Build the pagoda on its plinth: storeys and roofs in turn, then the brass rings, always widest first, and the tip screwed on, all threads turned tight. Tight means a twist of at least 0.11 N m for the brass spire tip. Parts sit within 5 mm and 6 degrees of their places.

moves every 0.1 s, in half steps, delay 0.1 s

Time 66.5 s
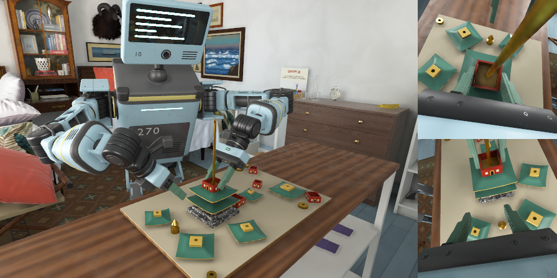C517 R481590418549574546569500428065e388561431 L506593432451574454431500573049e575541521

hold
hold
hold
hold
L513484513
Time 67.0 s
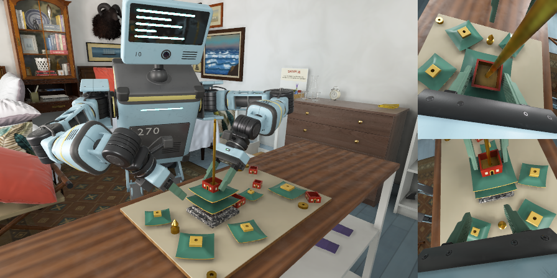C517 R481590418549574546569500428065e388561431 L506594432451574454431500573060e575541521

L529468526
L540458538
L547460542500500500493
L562474544
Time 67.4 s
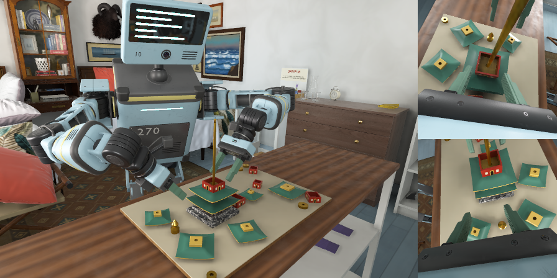C517 R481590418549574546569500428065e388561431 L516585440452574453431501572054e580539531

L577494543e525506573
L586510544502502501496e520512572
L590516544e517516573
L593518543
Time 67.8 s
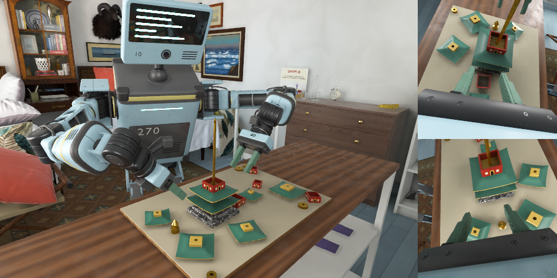C517 R481590418549574546569500428065e388561431 L532586449451574454432500573049e584542547

L593520543
L593518543
L593522543
L594520541
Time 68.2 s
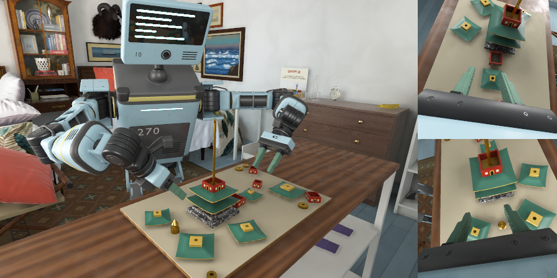C517 R481590418549574546569500428065e388561431 L553591459451574454432500573049e586546561

L591522542
L588526540
L578536537e498502527
L551544523
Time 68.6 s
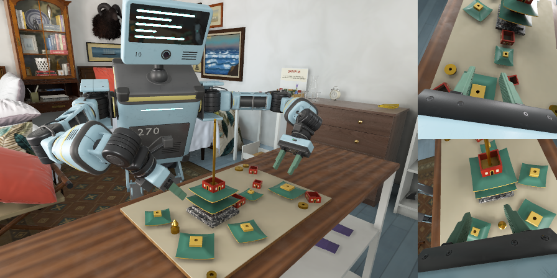C517 R481590418549574546569500428065e388561431 L571597468451574454432500573049e585548568

L524544510
L508530502
L502510501
hold
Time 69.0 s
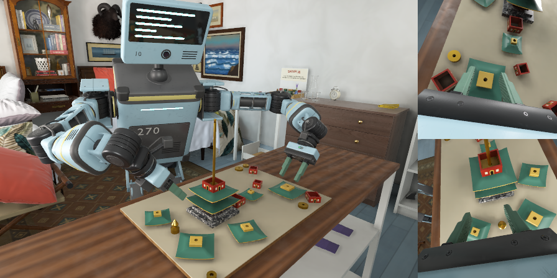C517 R481590418549574546569500428065e388561431 L575603469451574454432500573049e585549568

hold
hold
L498518499
L498536499
L500542500
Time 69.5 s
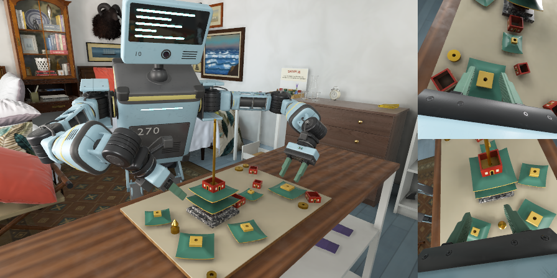C517 R481590418549574546569500428065e388561431 L574606469451574455432500573049e585550568

L500536500
L500522500
hold
hold
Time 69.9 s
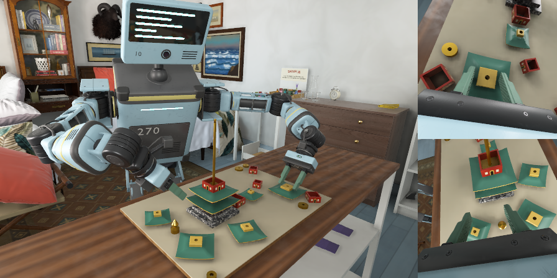C517 R481590418549574546569500428065e388561431 L575612469451574455432500573049e585551567

L500500500500500500493
hold
hold
L500500500500500500493
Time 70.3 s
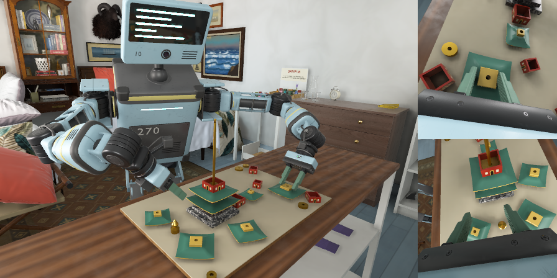C517 R481590418549574546569500428065e388561431 L575612469451574454432500573042e585551567

hold
L500500500500500500493
hold
L500500500500500500493
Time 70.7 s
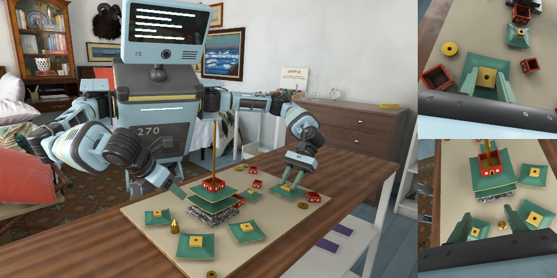C517 R481590418549574546569500428065e388561431 L575612469451574454432500573036e585551567

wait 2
L500474500
L497446498
L488422493
L475410488
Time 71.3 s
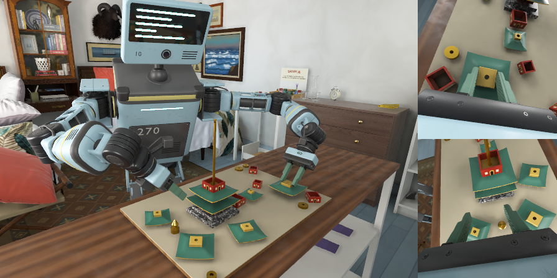C517 R481590418549574546569500428065e388561431 L574604469451574454432500573036e585549568

L459408478
L447414471e502476480
L442418468e503470476
L440418467e501474470
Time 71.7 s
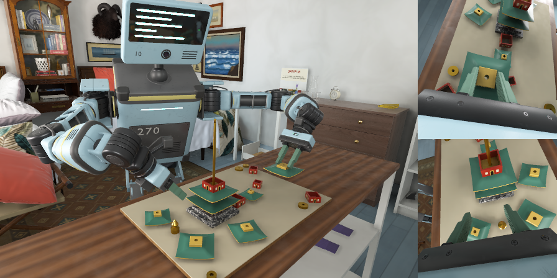C517 R481590418549574546569500428065e388561431 L565585464451574454432500573036e585544565

L439420469500500500500e500476465
L439420469e497472461
L440420467
L440422467
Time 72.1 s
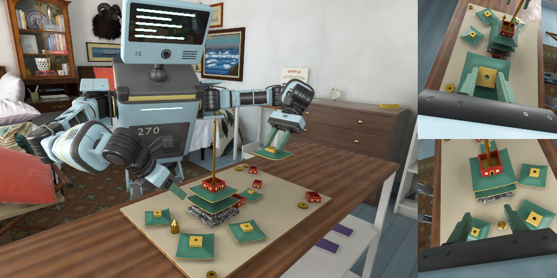C517 R481590418549574546569500428065e388561431 L552567457451574454431500573036e585538556

L440420467
L440420467
L439420466
L436424467e478450447
